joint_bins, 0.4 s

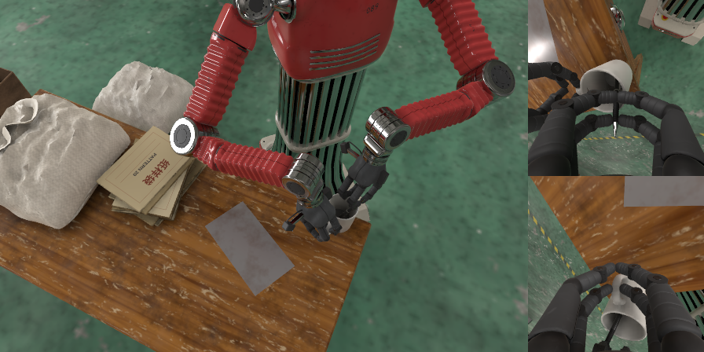R joints 35 40 -33 111 -126 93 21, 511 -221 79, 24 22 -95, -90 -31 -30, 0, tips 18 -7 146, 18 6 146, -18 12 147, -18 -13 147. L joints 70 7 -78 96 -122 85 -167, 468 -117 108, 19 -23 -95, -30 91 -28, 0, tips 18 8 130, 18 -5 130, -18 -11 130, -18 11 130. Torso joints 454. Camera 818 -486 1015, -47 17 -86, 34 94 -1

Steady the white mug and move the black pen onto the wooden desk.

128 128 128 128 128 128 128 0 128 128 128 128 128 128 128 128 128 128 128 128 133 129 132 131 134 133 129 0 128 128 128 128 128 128 128 128 128 128 128 128 128
